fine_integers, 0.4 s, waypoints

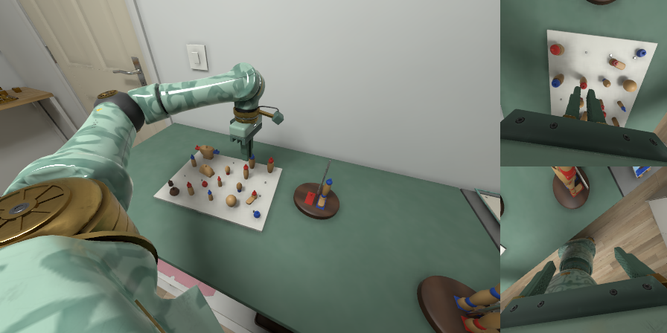R 378 -161 263, 0 0 -100, 0 -100 0, 110. L 489 403 112, -1 -1 -100, -93 -37 1, 13. Base. Head 48 40. Camera 197 64 443, 51 57 -64, 74 -67 0
37846,-16080,26296,31416,7,-22,11000,48937,40269,11221,25827,-17609,-1,1276,0,0,0,8378,6996

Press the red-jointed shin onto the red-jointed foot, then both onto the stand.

37875,-16130,26262,31412,6,-16,11000,48761,40775,9913,25845,-17616,-72,1276,20,10,-5,8375,6995
